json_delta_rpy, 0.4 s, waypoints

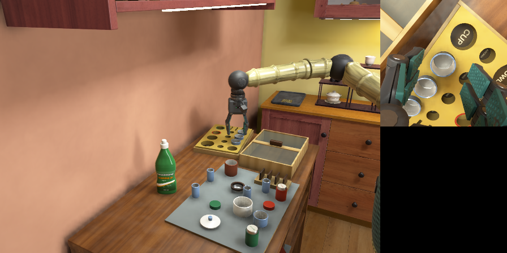R 773 -253 854, -1 0 -100, 87 50 -1, 63. Camera 224 939 1408, 52 -77 -38, -83 -55 -2

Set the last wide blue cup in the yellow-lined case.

{"arm": {"position": {"x": -86.4, "y": 129.7, "z": 12.7}, "rotation": {"roll": -0.2, "pitch": 0.1, "yaw": 5.2}}}
